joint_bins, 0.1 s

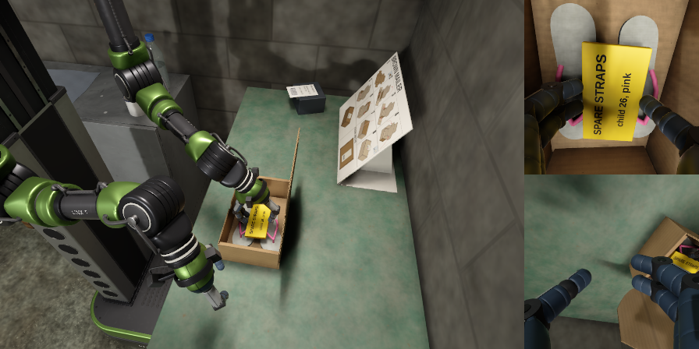R joints 5 -14 123 -21 -76 -121, 444 -259 193, 21 21 -96, -52 85 7, 40, tips 0 -29 145, 12 27 146, -12 28 146. L joints -37 0 85 -35 -50 -129, 476 -3 49, 12 0 -99, 99 -1 12, 55, tips 0 37 145, 12 -36 147, -12 -36 147. Torso joints 786. Base. Camera 577 -500 804, -12 65 -75, 99 17 0

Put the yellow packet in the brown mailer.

128 128 128 128 128 128 81 128 128 128 128 128 128 128 128 128 128 128 128 128 128 128 120 128 129 128 128 127 128 128 127 128 128 128 128 128
